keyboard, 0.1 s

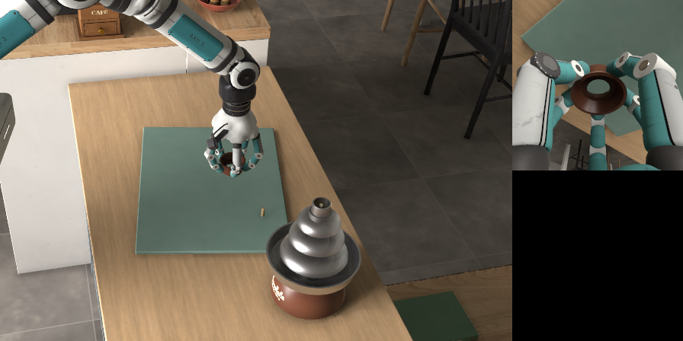R 17 1073 1328, 0 100 0, -14 0 99, 40, tips 0 -28 146, 28 -9 146, 17 23 147, -16 23 146, -26 -9 146. Base. Camera 2039, 4 63 77, 100 -6 0

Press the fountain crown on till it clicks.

> d14 r13 s17 e2 x15
